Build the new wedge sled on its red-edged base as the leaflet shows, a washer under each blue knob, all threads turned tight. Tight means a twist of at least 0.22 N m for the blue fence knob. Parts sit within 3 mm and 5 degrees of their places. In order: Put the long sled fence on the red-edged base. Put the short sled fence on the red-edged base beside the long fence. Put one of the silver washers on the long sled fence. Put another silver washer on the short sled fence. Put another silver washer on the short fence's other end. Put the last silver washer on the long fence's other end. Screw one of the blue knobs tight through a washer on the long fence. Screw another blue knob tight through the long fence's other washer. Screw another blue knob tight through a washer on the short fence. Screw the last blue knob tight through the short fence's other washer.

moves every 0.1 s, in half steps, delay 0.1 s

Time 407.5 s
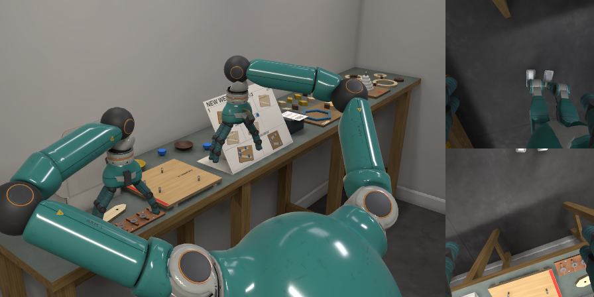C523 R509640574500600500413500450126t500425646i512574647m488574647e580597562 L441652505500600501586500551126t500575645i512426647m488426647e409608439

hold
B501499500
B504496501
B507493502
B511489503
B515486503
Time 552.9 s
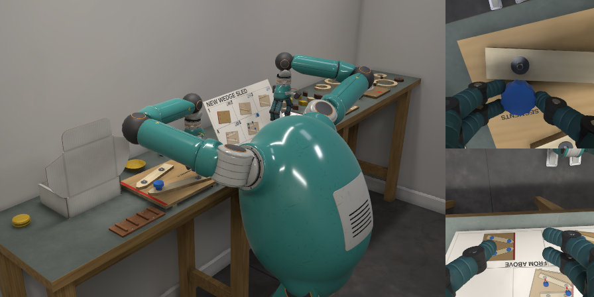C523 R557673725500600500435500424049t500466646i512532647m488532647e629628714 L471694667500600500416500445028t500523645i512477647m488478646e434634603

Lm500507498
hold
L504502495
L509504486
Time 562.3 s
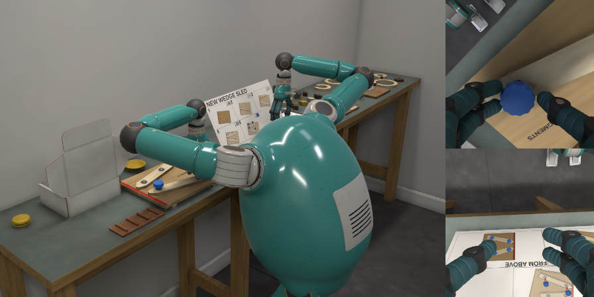C523 R557673725500600500435500424049t500466646i512532647m488532647e629628714 L474697662500600500402499481034t500526646i512475647m488475646e432641601

L500502500500432500500t500498499i500501499m500501499
L499500502500484500500t500493497i500505498m500506498
L499500502500544500500t500490496i500507497m500508497
L499500502501592498500t500492497i500507498m500506498
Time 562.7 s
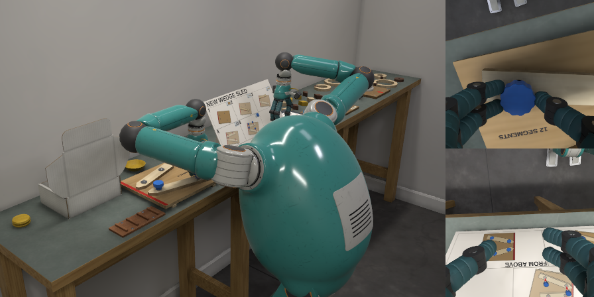C523 R557673725500600500435500424049t500466646i512532647m488532647e629628714 L474697662500600499414500448029t500523645i512477646m488477646e432641600

L499500502501616498500t500491497i500507498m500506498
L499500502500620500500t500490497i500508498m500507499
L501500503500620500500i500509498m500508498
L501500503500620500500t500488497i500510498m500509498
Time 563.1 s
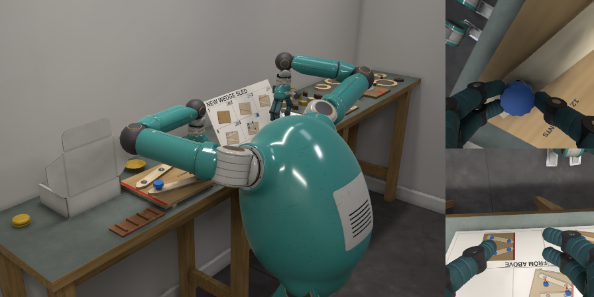C523 R557673725500600500435500424049t500466646i512532647m488532647e629628714 L474697662500600499404500529028t500522644i512477646m488477646e432642601

L502500501500620500500m500510498
L502500501500620500500e500498500
L502500501500620500500
L500502500501620498500t500490497i500509498m500508498
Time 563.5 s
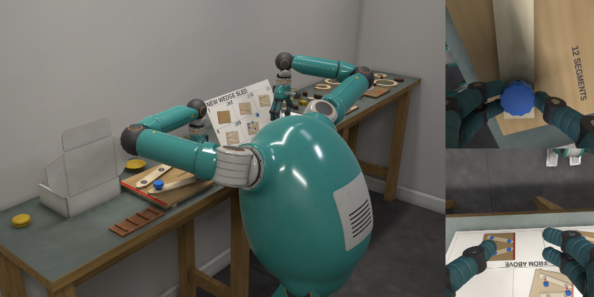C523 R557673725500600500435500424049t500466646i512532647m488532647e629628714 L474697662499600500463500593028t500522645i512477646m488477646e432643601

L500502500501620498500t500492497i500508498m500507498
L501500498500620500500
L501502498500620500500i500507498
L500502500500620500500m500506498
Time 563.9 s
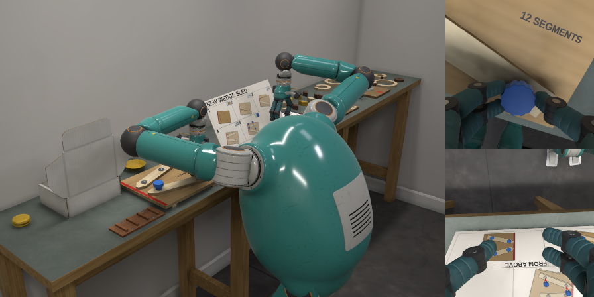C523 R557673725500600500435500424049t500466646i512532647m488532647e629628714 L475697662499600500549500587028t500523645i512477646m488477646e432644601

L501500498500620500500
L501500498501620498500
L500500500501620498500i500507498
L500500500500620500500t500490497
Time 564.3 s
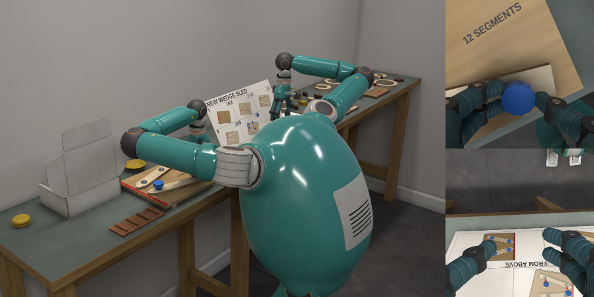C523 R557673726500600500435500424049t500466646i512532647m488532647e629628714 L475697662500600500599500517028t500523645i512477646m488478646e432646601

L498500499500618500500m500507498
L498500499501620498500
L498500499501620498500e499498497
L498502499500620500500
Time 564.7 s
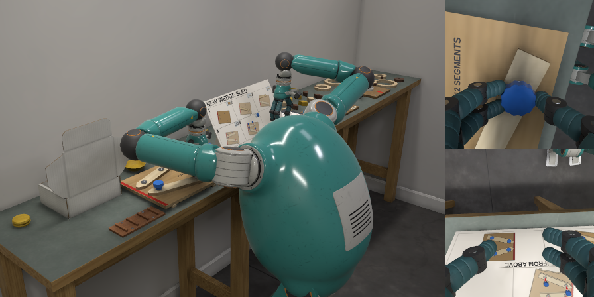C523 R557673725500600500435500424049t500466646i512532647m488532647e629628714 L475698662501600500575500434028t500523645i512478646m488478646e432647601

L498502499500620500500
L498500499500620500500
L498500499501620498500
L497500501500612500500t500493498i500506499m500505499
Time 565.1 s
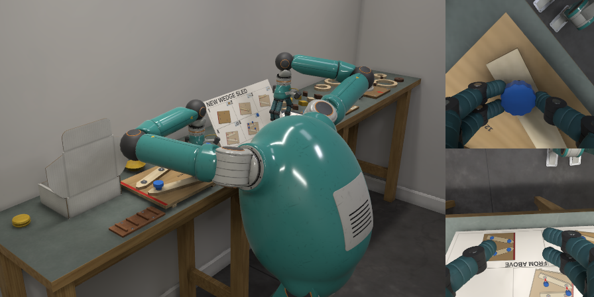C523 R557673725500600500435500424049t500466646i512532647m488532647e629628714 L474698661500600500496500400028t500523645i512478646m488478646e431647601

L499500502500570500500t500498500i500502500m500502500
L500500500500526500500t500501500i500499500m500499500
Lt500502500i500498500m500498500
Lt500503500i500497500m500497500
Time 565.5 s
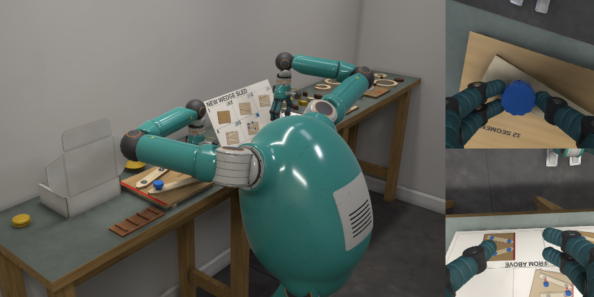C523 R557673725500600500435500424049t500466646i512532647m488532647e629628714 L474698661500600500455500411031t500524645i512476647m488477646e431648601

hold
hold
L500500500500450500500t500501500
L500500500499400502500t500501500i500499500m500499500
L502500501499382502500t500501500
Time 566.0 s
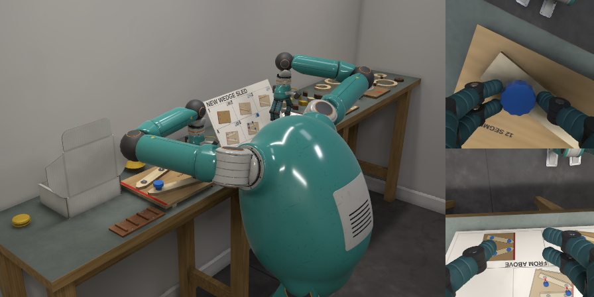C523 R557673725500600500435500424049t500466646i512532647m488532647e629628714 L474698661501600500479500402036t500527645i512474647m488474646e431648601

L502498501500382500500
L502500501500380500500e499490497
L502500501500378500500
L502500501499380502500
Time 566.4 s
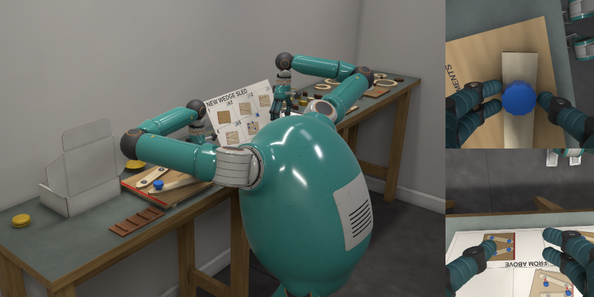C523 R557673725500600500435500424049t500466646i512532647m488532647e629628714 L475698662500600500562500421037t500528645i512473647m488474646e432647601

L500500500500380500500
L499500502500380500500
L499500502500380500500
L499500502499380502500
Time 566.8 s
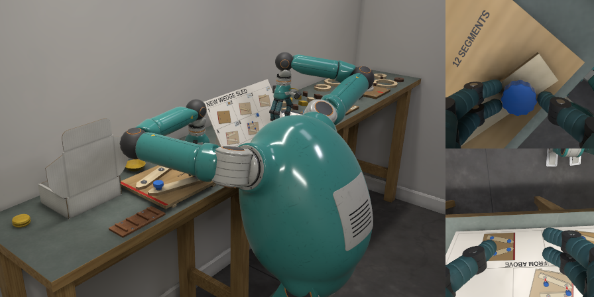C523 R557673725500600500435500424049t500466646i512532647m488532647e629627714 L475698662500600500600500499037t500528645i512473647m488474646e432646601

L499500502499378502500
L499500502500378500500
L499500502500380500500e500490500
L498500499499382502500
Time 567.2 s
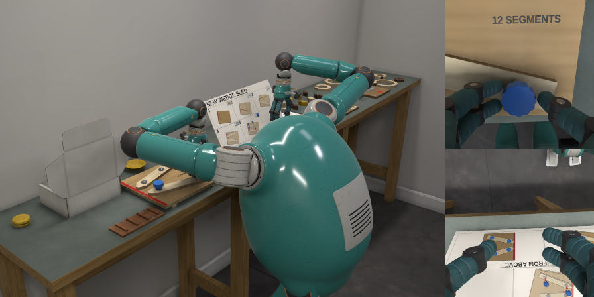C523 R557673725500600500435500424049t500466646i512532647m488532647e629627714 L475698662500600500563500577037t500528645i512473647m488473646e432646601

L498500499499380502500
L500500500500380500500
L498500499500380500500
L498500499500380500500
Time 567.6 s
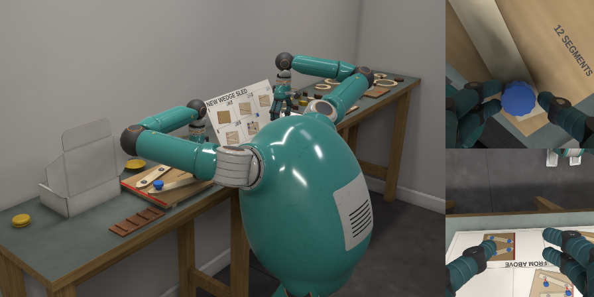C523 R557673725500600500435500424049t500466646i512532647m488532647e629628714 L474698662500600500480500598037t500528645i512473647m488473646e432644601

L498500499500380500500
L498500499500380500500
L498500499499380502500e500488500
L501500498497382501500
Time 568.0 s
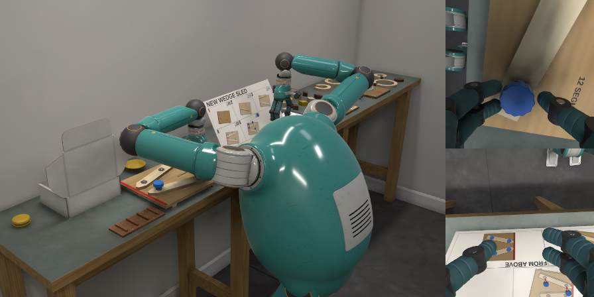C523 R557673725500600500435500424049t500466646i512532647m488532647e629628714 L474698662500600500411500546037t500528645i512473647m488473646e432643601

L501500498500380500500t500496500i500504500m500504500
L499500497500380500500t500495500i500505500
L499500497500388500500m500504500
L500500500500430500500t500496499i500503499m500503499
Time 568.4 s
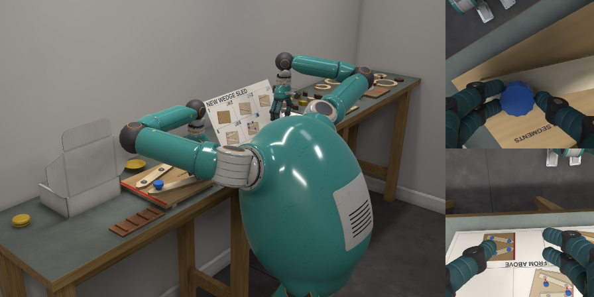C523 R557673725500600500435500424049t500466646i512532647m488532647e629628714 L474698661500600500408500460032t500524645i512476647m488475647e431641600

L499500502500482500500t500491497i500508498m500508498
L497500501500546500500t500488496i500510497m500510497
L497500501500594500500t500489496
L499500504500616500500t500488496i500511497m500511497
